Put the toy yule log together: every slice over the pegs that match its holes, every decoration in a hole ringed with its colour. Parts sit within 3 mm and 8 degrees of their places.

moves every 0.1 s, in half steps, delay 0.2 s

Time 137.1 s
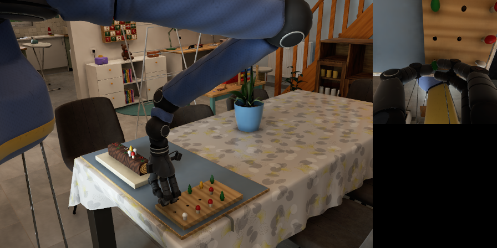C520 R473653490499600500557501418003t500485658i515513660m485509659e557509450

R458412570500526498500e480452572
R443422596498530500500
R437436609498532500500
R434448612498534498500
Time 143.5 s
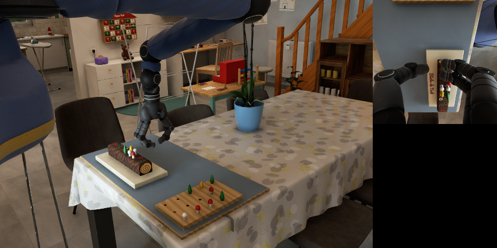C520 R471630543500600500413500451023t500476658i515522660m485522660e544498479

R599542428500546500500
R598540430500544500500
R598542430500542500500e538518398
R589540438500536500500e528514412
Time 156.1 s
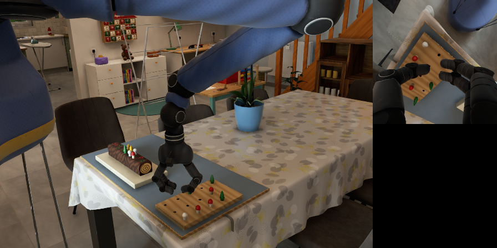C520 R490644477500600500404500527020t500478658i515520660m485520660e564501422

R508516482
hold
hold
hold
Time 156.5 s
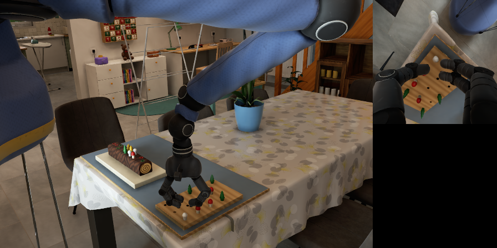C520 R493648471500600500404500527020t500478658i515520660m485520660e565503415

hold
hold
hold
hold
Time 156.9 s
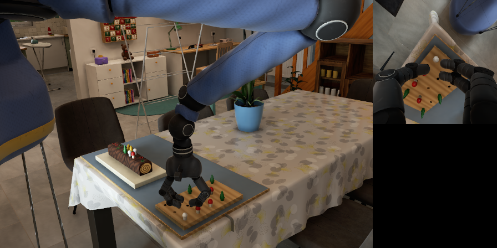C520 R493648471500600500404500527020t500478658i515520660m485520660e565503415

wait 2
R494514501t500499500i500502500m500502500
R490530502
R492536502
R494528499
R498522498
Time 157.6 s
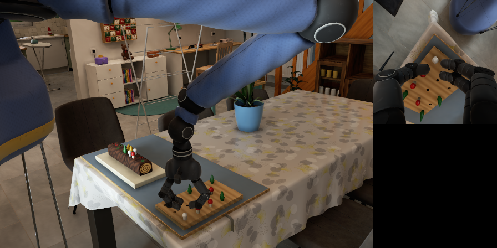C520 R492653471500600500404500527022t500477658i515522660m485521660e564506418

R498516498
R496508499
hold
hold
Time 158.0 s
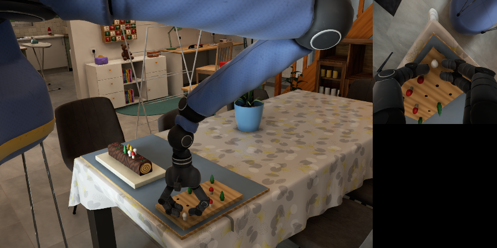C520 R492657471500600500404500527022t500477658i515522660m485522660e564508419

hold
Rt500505500i500495499m500495500
hold
Rt500505500i500495500m500495500
Rt500503500i500495500m500495500
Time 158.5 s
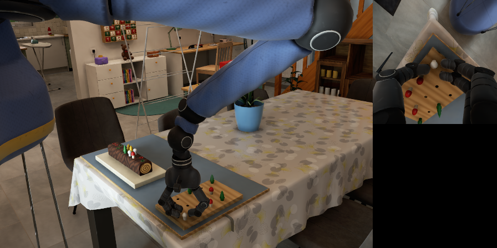C520 R492658471500600500404500527015t500481658i515519660m485518660e564508419

Rt500503500i500495500m500495500
Rt500503500i500495500m500495500
Rt500503500i500495500m500495500
Rt500499500i500501500m500495500
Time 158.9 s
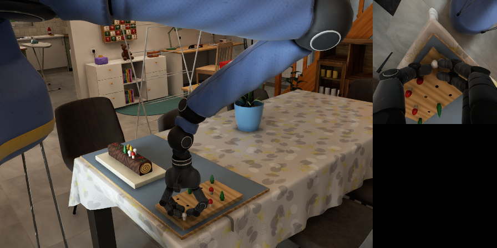C520 R492658471500600500404500527007t500484659i515514660m485513660e564508419

Rt500500499i500499499m500500499
Rt500502498i500498498m500500499
Rt500504498i500496499m500500499
Rt500503499
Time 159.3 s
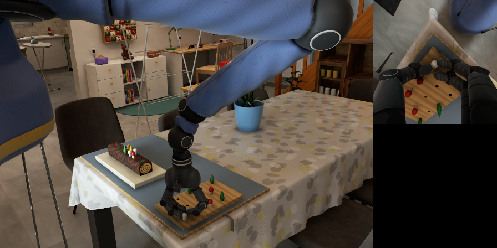C520 R492658471500600500404500527005t500484658i515513660m485510659e564508419

R498494498
R498486498m500499500
R498480498t500503499i500496498e503486493
R498476500m500499500
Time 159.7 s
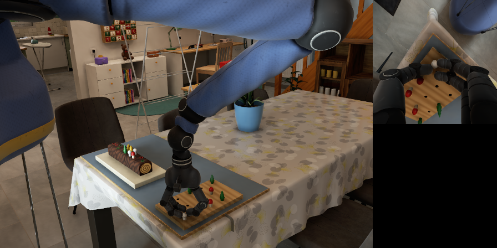C520 R492657471500600500404500527005t500484659i515513661m485509659e564508418

R495458503
R492428510
R480408533e500462520
R459412568e493466575
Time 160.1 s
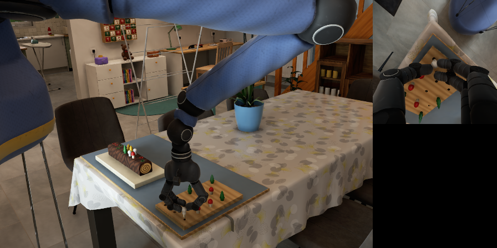C520 R491648472500600501404500527004t500484659i515513661m485508659e565503417

R443428596e484474618
R436442612e472478639
R433452616
R433456616
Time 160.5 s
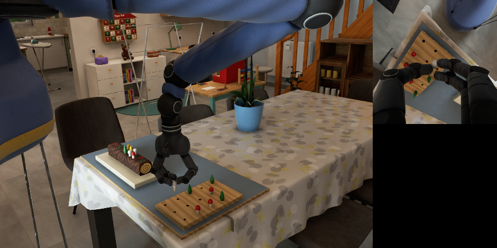C520 R482633490500600501404500527004t500484659i515513661m485508659e562497438

R432458615
R432458615e452480619
R434460612e444478614
R433458616e439480609
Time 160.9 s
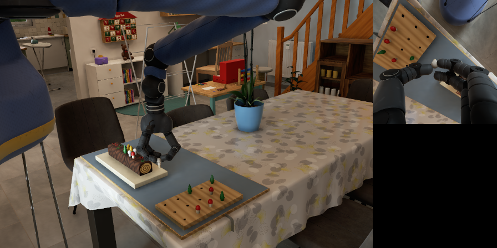C520 R468624514500600500404500527004t500484659i515513661m485508659e552494465

R432460615e438480601
R434460614
R433464616
R431468617
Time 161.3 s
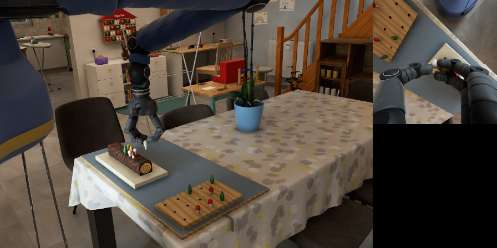C520 R454617538500600499404500527004t500484659i515513661m485508659e538489488

R431480617e421494588
R431490619e414498588
R433508616e415512579
R435534610e415532571
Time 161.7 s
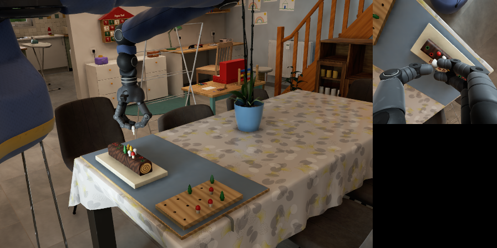C520 R440612564500600499404500527004t500484659i515513661m485508659e521487507

R446562591e421550560
R463590565e435564542
R479600535e456572524
R491582514e475558509
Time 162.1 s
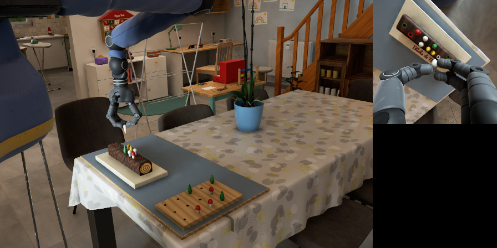C520 R429625583500600498404500527004t500484659i515513661m485508659e504495520

R498548500e490536502
R501520496e500518498
hold
hold
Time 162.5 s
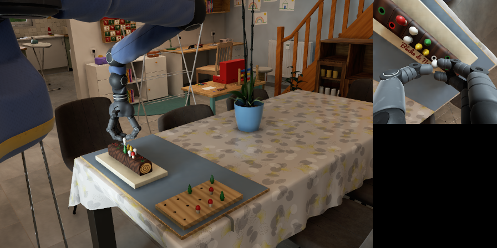C520 R428637585500600499404500527004t500484659i515513661m485508659e500503521

hold
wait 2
R498498498
hold
hold
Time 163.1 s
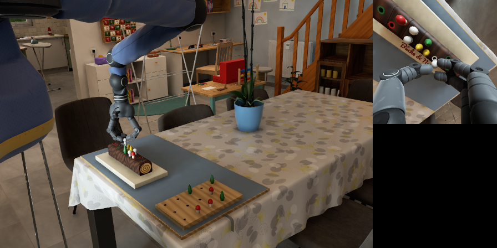C520 R428637585500600500404500527004t500484659i515513661m485508659e501503521

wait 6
R497504497
R497512497
R497512497
R498508500
R498506500
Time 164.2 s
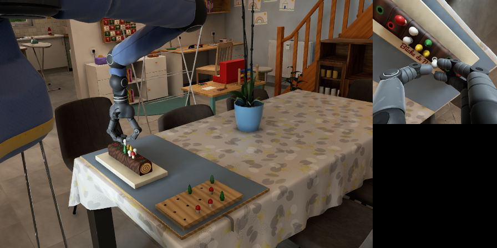C520 R428639585500600500404500527004t500484659i515513661m485508659e500504521

R498508498
R498508498
R500510498
R500510498
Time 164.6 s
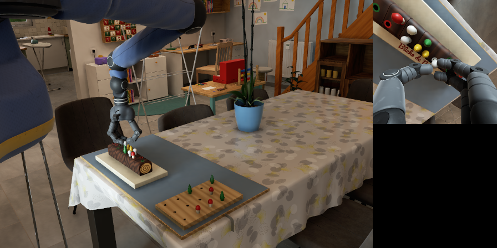C520 R428641585500600500404500527004t500484659i515513661m485508659e500506521

R498510498
R498504500
hold
hold
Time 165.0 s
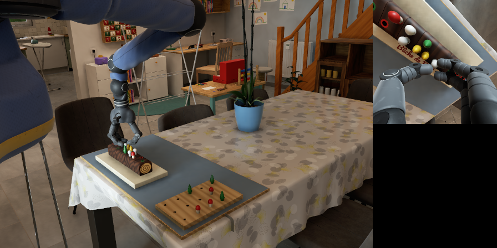C520 R428643585500600500404500527004t500484659i515513661m485508659e500507521

hold
R498498498t500502499i500498499
Rt500499500i500499500
Rt500498500i500502500m500502500
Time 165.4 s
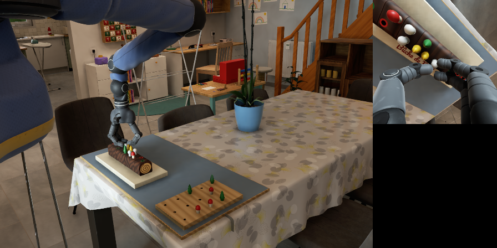C520 R429643585500600500404500527004t500485659i515513661m485508659e500507521

Rt500497500i500503500m500503500
R498496498t500496500i500505500m500505500
R498490498t500493500i500508500m500511501
R498472500m500510501
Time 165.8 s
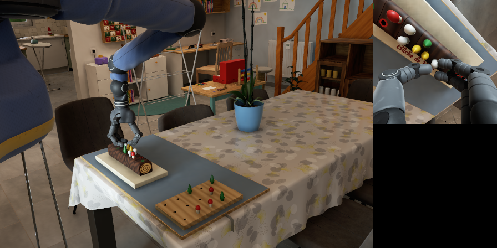C520 R428643585500600500404500527010t500481659i515516661m485511659e500507521

R500448498t500497500
R509416492m500504500e523446493
R523396481500502500500e537434484
R551408463m500501500e562440462
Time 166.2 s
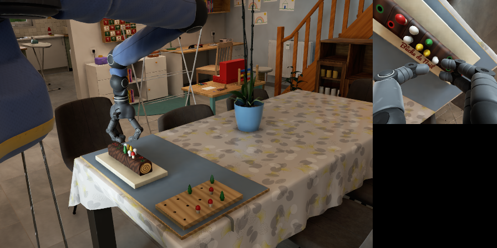C520 R429634584500600501404500527023t500476659i515522661m485521660e503501520

R580440444498504500500i500500499e581462440
R602474431498504500500e591480426
R607498428498504500500e586494423
R605516427498506498500e583506417
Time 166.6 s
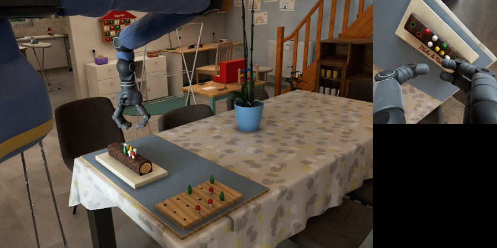C520 R445620575500600501404500530024t500476659i515522660m485522660e519491509

R602520431e576508416
R602528429498504500500e568512418
R602532429498506500500e566512415
R602532429e563512411
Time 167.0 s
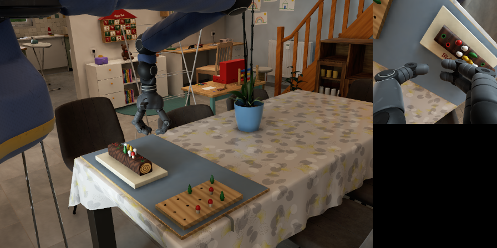C520 R467624560500600500405500533024t500476659i515522660m485522660e535492492

R600532432500504500500e559512410
R602532431500506498500
R602532431500506498500
R600532432500504500500
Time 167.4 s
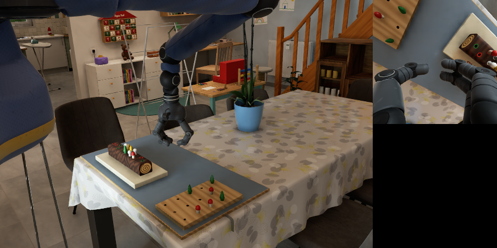C520 R489632546500600500407500536024t500476659i515522660m485522660e548494473

R602536431500504500500e540508410
R595542435
R582544444500504498500
R557546459
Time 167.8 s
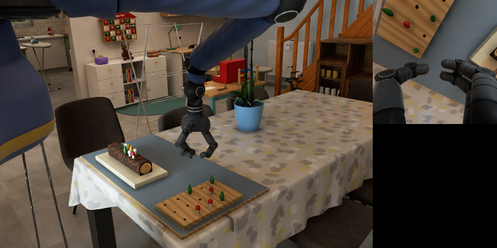C520 R510640533500600500408500539024t500476659i515522660m485522660e557496455

R530536479
R509522492
R500504498502500500500
hold
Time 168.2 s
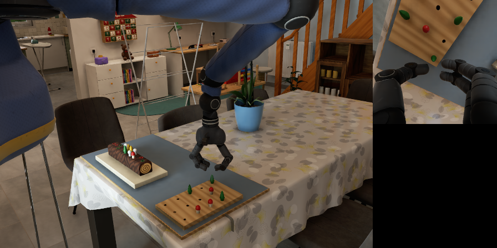C520 R518648527500600499408500540024t500476659i515522660m485522660e558500449

R498496498
hold
hold
hold
hold
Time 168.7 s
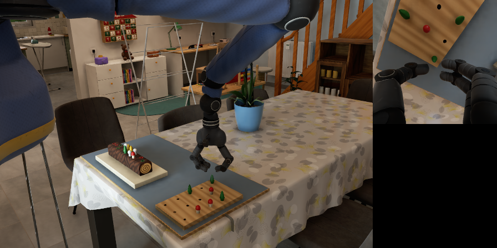C520 R518648527500600500408500540024t500476659i515522660m485522660e559500448

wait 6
R498516498
R500536498e493520514
R500542498e491524516
R500534500e493518514
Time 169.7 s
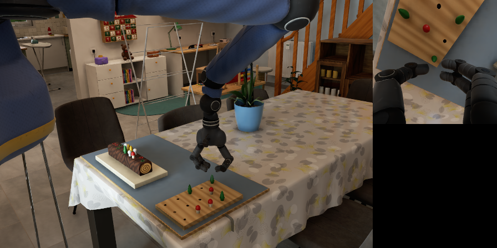C520 R518651527500600500408500540024t500476659i515522660m485522660e558502449

R498524498e495516507
R497518497
hold
R498502498
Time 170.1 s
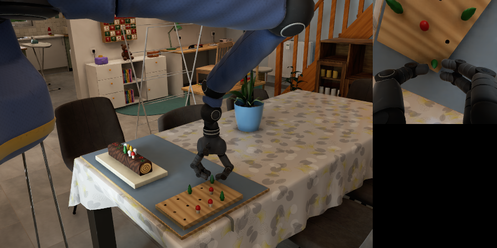C520 R519658527500600500408500540024t500476659i515522660m485522660e557504451

hold
hold
Rt500505499i500496500m500496500
Ri500495500m500495500
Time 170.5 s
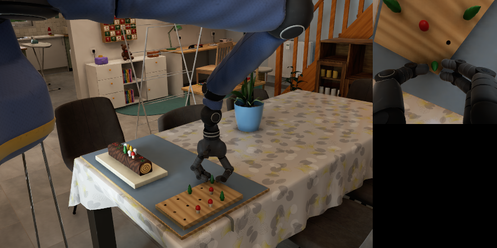C520 R519659527500600500408500540024t500476659i515522660m485522660e557505451

Rt500505499m500495500
Rt500503500i500495500m500495500
R498496498t500503500i500495500m500495500
Rt500503500i500495500m500495500
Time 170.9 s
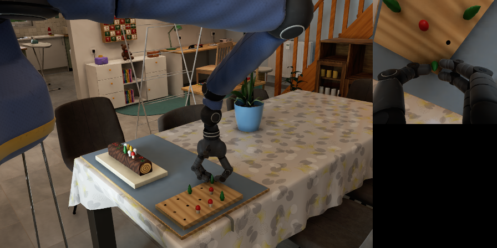C520 R519659527500600500408500540013t500482658i515517660m485516660e557505451

Rt500503500i500495500m500495500
Rt500499500i500500501m500495500
Ri500501500m500495500
Rt500501499i500498499m500500499
